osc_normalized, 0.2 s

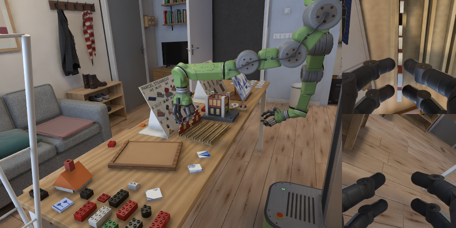R 322 -363 636, 88 -22 -42, 5 -84 55, 29, tips 18 -23 147, 18 22 147, -18 22 147, -18 -22 147. L 635 305 838, 0 0 -100, -99 11 0, 9, tips 18 13 146, 18 -12 147, -18 -13 146, -18 12 147. Base. Camera 130 1302 1278, 47 -81 -34, -87 -48 -7

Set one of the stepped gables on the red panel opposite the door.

[0.000, 0.000, 0.000, 0.000, 0.000, 0.000, 0.53, 0.000, 0.000, 0.000, 0.000, 0.000, 0.000, 0.000, 0.000, 0.000, 0.000, 0.000, 0.000, -0.001, 0.002, -0.024, 0.000, 0.000, 0.000, 0.98, 0.000, -0.011, 0.000, 0.000, 0.018, 0.001, 0.000, 0.008, 0.000, 0.000, -0.012, 0.000, 0.000, 0.000, 0.000]
